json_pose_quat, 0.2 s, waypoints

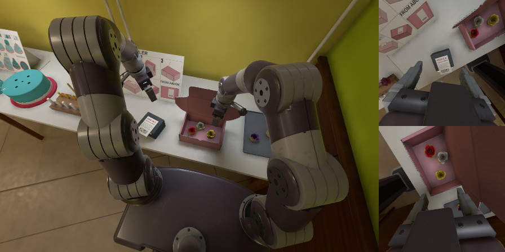R 445 -6 226, 6 4 -100, 98 -18 6, 74. L 449 331 308, 14 -6 -99, -68 -73 -5, 94. Base. Camera 7 19 857, 49 13 -86, 26 -97 0
{"right": {"position": [0.445, -0.006, 0.226], "rotation": [0.005, 0.768, 0.640, 0.038], "gripper": 0.074}, "left": {"position": [0.449, 0.331, 0.308], "rotation": [0.001, 0.927, -0.367, 0.076], "gripper": 0.094}, "base": [0.000, 0.000, 0.000]}

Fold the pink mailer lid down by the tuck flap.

{"right": {"position": [0.442, -0.016, 0.285], "rotation": [0.005, 0.800, 0.598, 0.052]}, "left": {"position": [0.477, 0.295, 0.316], "rotation": [-0.002, 0.917, -0.391, 0.082]}, "base": [0.000, 0.000, 0.001]}
